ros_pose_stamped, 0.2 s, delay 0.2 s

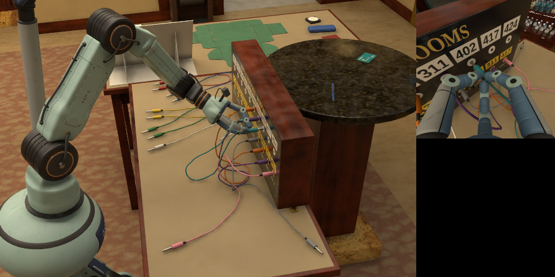R 555 120 190, 72 -50 -48, -69 -50 -52, 6, tips 0 -16 147, 8 1 145, -9 2 145. Base. Camera 250 -1138 1085, 12 80 -58, 98 -18 -4
pose: {position: {x: 0.5550, y: 0.1197, z: 0.1895}, orientation: {x: -0.700, y: 0.500, z: -0.510, w: 0.008}}
gripper: {position: 0.0061}
thumb: {thumb_x: 0.0000, thumb_y: -0.0160, thumb_z: 0.1469}
index: {index_x: 0.0083, index_y: 0.0014, index_z: 0.1446}
middle: {middle_x: -0.0086, middle_y: 0.0017, middle_z: 0.1445}
base: {forward: 0.0000, left: 0.0000, turn_left: 0.000}

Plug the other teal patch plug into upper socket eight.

pose: {position: {x: 0.5791, y: 0.1212, z: 0.1921}, orientation: {x: -0.700, y: 0.500, z: -0.511, w: 0.009}}
gripper: {position: 0.0000}
thumb: {thumb_x: 0.0000, thumb_y: -0.0146, thumb_z: 0.1464}
index: {index_x: -0.0065, index_y: -0.0016, index_z: 0.1368}
middle: {middle_x: 0.0060, middle_y: -0.0013, middle_z: 0.1367}
